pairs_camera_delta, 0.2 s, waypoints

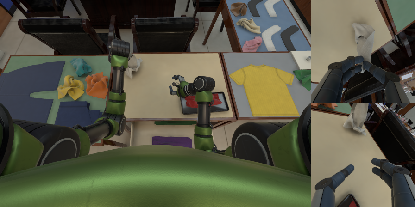R 107 -127 779, -38 -44 81, 43 -86 -27, 40, tips 0 -29 145, 12 28 147, -12 28 146. L -177 -307 787, 13 -6 99, -69 -72 5, 0, tips 0 7 143, 12 -8 145, -12 -7 145. Base. Head 0 69. Camera 1638, 0 -36 -93

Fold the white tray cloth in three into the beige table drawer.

R: position x=-4 y=+3 z=-6 rotation rx=-0.5 ry=-10.9 rz=+5.2 grip=-1 thumb thumb_x=+0 thumb_y=+0 thumb_z=+0 index index_x=+0 index_y=+0 index_z=+0 middle middle_x=+0 middle_y=+0 middle_z=+0 | L: position x=+29 y=-4 z=-56 rotation rx=+7.9 ry=+5.8 rz=-6.7 grip=+1 thumb thumb_x=+0 thumb_y=-7 thumb_z=-3 index index_x=+0 index_y=+6 index_z=-2 middle middle_x=+0 middle_y=+6 middle_z=-2 | base forward=+0 left=+0 turn_left=+0.0 | head pan=+0.3 tilt=+0.0
